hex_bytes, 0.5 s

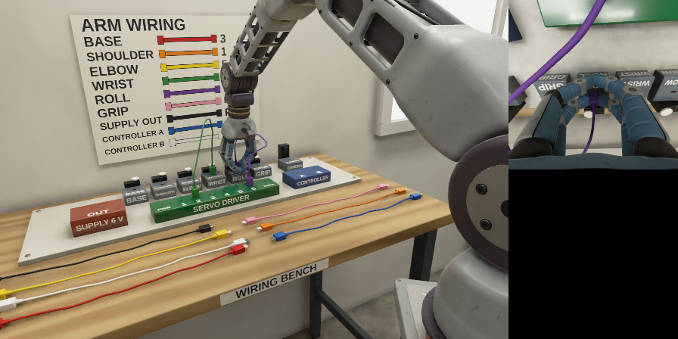R -56 317 926, -6 99 13, -91 0 -42, 0, tips 18 -4 145, 18 6 145, -18 12 145, -18 -12 145. Camera 376, -1 34 94, 100 4 0

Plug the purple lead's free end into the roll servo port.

7E78047A37FF7E67FDFFF8007AC84080086286280085A85D8007AF84F
